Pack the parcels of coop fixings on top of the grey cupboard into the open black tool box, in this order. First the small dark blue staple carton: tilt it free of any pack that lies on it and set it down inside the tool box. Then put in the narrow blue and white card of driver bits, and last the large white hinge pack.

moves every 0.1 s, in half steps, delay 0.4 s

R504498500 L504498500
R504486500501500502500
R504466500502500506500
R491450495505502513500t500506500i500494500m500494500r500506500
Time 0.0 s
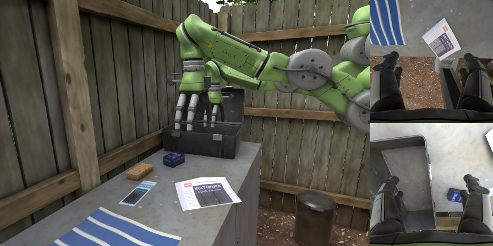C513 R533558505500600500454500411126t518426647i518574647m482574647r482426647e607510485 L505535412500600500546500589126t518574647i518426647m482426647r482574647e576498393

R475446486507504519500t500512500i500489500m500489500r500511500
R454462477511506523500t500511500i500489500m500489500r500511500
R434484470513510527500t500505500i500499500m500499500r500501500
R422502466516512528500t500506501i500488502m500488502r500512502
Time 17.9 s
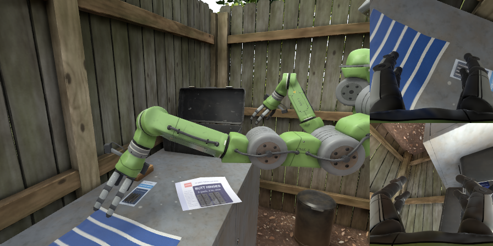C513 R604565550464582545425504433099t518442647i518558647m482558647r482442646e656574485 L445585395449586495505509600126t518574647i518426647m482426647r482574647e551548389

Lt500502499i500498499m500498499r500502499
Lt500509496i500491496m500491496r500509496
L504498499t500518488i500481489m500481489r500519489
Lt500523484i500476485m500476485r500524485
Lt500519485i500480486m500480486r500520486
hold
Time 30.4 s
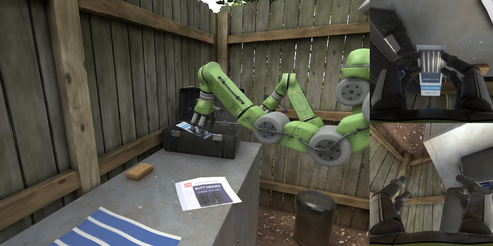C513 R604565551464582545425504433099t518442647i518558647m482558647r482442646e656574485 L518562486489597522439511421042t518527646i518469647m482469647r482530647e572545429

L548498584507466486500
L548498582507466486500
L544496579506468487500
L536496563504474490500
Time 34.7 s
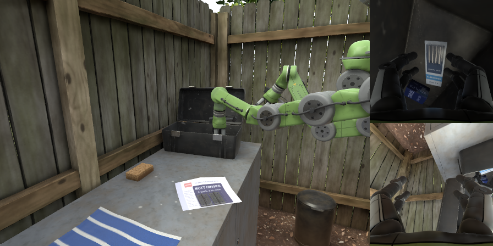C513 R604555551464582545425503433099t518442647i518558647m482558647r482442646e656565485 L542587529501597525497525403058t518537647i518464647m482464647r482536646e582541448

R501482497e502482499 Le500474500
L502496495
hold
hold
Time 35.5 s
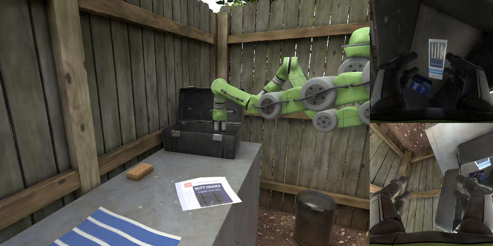C513 R604546551464582544425503433099t518442647i518558647m482558647r482442646e656555485 L542579529501597525497525403057t518536647i518464647m482464647r482536646e582530448

L497412471498508501500t500513500i500487500m500486500r500513500
L490438442496518501500t500514500i500485500m500485500r500515500
L484476410495530504500
L479506392493536505500
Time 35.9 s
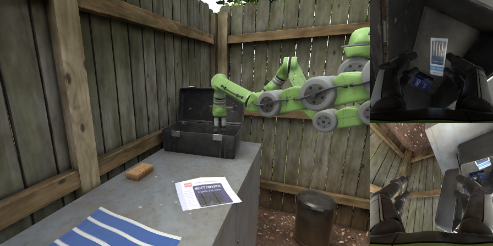C513 R604546551464582544425503433099t518442647i518558647m482558647r482442646e656555485 L542572529501597525497525403059t518538647i518463647m482463647r482537646e581528449

R500498496 L479516392493536503500
L480522400493534503500
L484520410493530503500
L484518410493530503500
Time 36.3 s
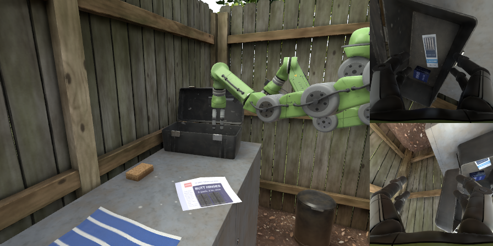C513 R604546551464582544426503433099t518442647i518558647m482558647r482442646e656555485 L539562516502597524481524405089t518553647i518448647m482447647r482552647e579532445

L484518401491532504500
L481522393491536504500
L480524390493536503500
L477524389493536503500
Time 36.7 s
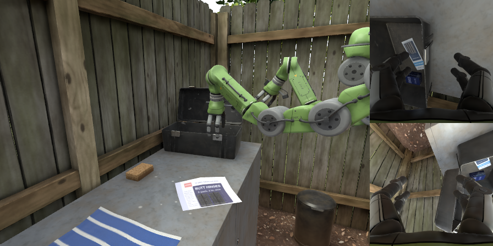C513 R604546551464582544425503433099t518442647i518558647m482558647r482442646e656555485 L535566496504598520459519411091t518553647i518447647m482447647r482553647e577541434

L478524390491538504500
L480524390491538506500
L481522391491536506500
L481522391491536504500
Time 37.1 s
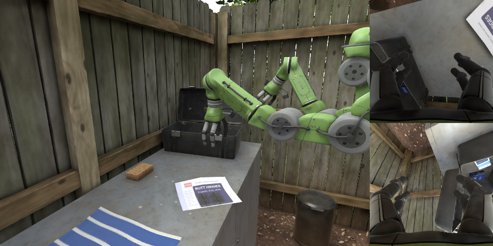C513 R604546551464582544426503433099t518442647i518558647m482558647r482442646e656555485 L530570474504599514437514423091t518553647i518447647m482447647r482553647e580541421

L478524390491538504500
L480524390493538505500
L480524390493536505500
L481524393493534505500
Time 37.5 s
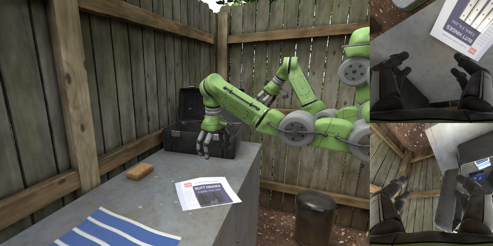C513 R604546551464582544426503433099t518442647i518558647m482558647r482442646e656555485 L525575452503600509419508442091t518553647i518447647m482447647r482553647e583541408

L482528400493534503500
L485534420493528503500e512498471
L493542455494514502500e511506485
L499538486
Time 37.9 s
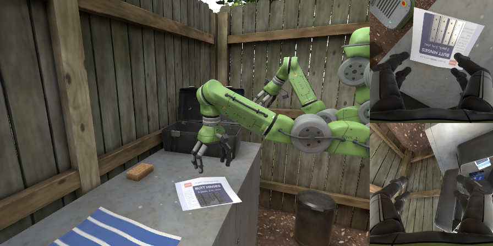C513 R604546551464582544426503433099t518442647i518558647m482558647r482442646e656555485 L521580429501600504406503465091t518553647i518447647m482447647r482553647e586542398

L501522497
hold
L502498499501502502500
hold
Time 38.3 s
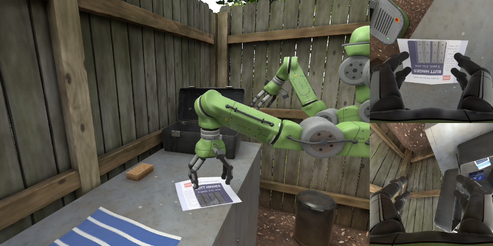C513 R604546550464582545425504433099t518442647i518558647m482558647r482442646e656554485 L518586416500600501402500480091t518553647i518447647m482447647r482553647e588543392

L504498499500500500500
L502504499
L502518499
L500530500
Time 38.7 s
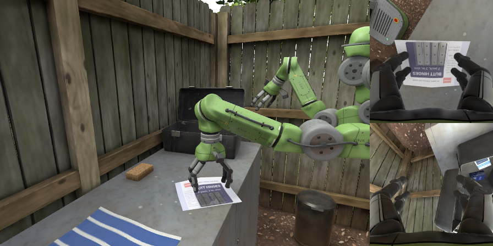C513 R604546551464582545426504433099t518442647i518558647m482558647r482442646e656555485 L518589416500600500402500480091t518553647i518447647m482447647r482553647e589545392

L502536499
L502534499
L504530499
L502520499
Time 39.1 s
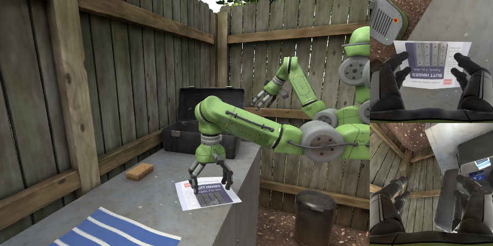C513 R604546551464582545425504433099t518442647i518558647m482558647r482442646e656555485 L518592416500600500402500480091t518553647i518447647m482447647r482553647e589546392

L502510499
hold
hold
hold
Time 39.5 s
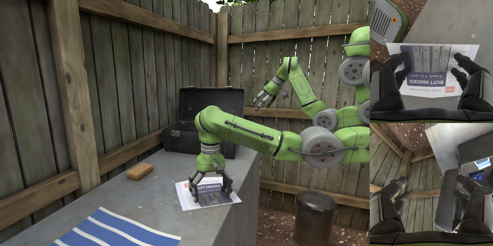C513 R604546551464582545425504433099t518442647i518558647m482558647r482442646e656555485 L518598416500600500402500480091t518553647i518447647m482447647r482553647e590550392

hold
L499500498
hold
L501500497
Li500501500
hold
Lt500497500i500500499r500498500
Lt500491500i500499500r500492500
Lt500489500m500499500r500488500
Lt500502500i500502501m500501500r500499500
Lt500498500i500514501m500513501r500493501
L502502499
